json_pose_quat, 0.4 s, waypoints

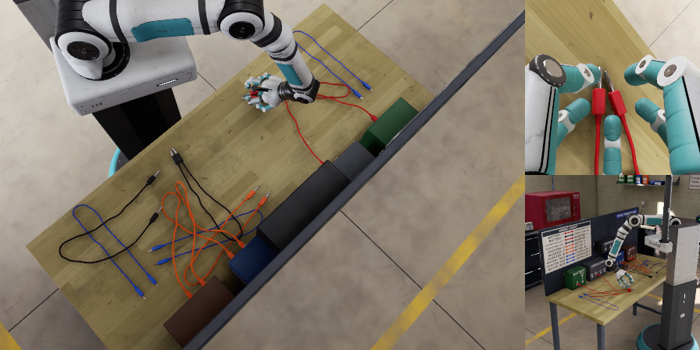R 96 412 58, -54 -45 -71, -43 87 -22, 46, tips 0 -31 147, 29 -9 146, 19 25 147, -18 25 147, -30 -9 147. Base. Camera 759 124 1351, -27 15 -95, 37 93 4
{"arm": {"position": [0.096, 0.412, 0.058], "rotation": [0.334, 0.171, -0.908, 0.185], "gripper": 0.046, "thumb": [0.000, -0.031, 0.147], "index": [0.029, -0.009, 0.146], "middle": [0.019, 0.025, 0.147], "ring": [-0.018, 0.025, 0.147], "little": [-0.030, -0.009, 0.147]}, "base": [0.000, 0.000, 0.000]}

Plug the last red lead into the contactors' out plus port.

{"arm": {"position": [0.087, 0.414, 0.031], "rotation": [0.327, 0.209, -0.901, 0.196], "thumb": [0.000, -0.030, 0.146], "index": [0.030, -0.010, 0.146]}}
